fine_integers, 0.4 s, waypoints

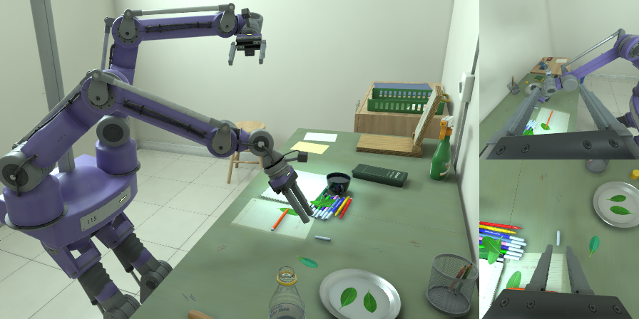R 684 67 74, 53 1 -85, -4 -100 -4, 27. L 444 253 457, 27 -90 -36, -96 -28 0, 80. Camera 896 -767 617, -40 83 -40, 91 41 -6
68442,6691,7430,-29907,762,-8615,2673,44384,25338,45708,17183,-12802,11827,8000

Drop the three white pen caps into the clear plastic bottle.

71627,6916,1639,-30181,38,-8807,2673,44342,25317,45731,17175,-12802,11832,8000
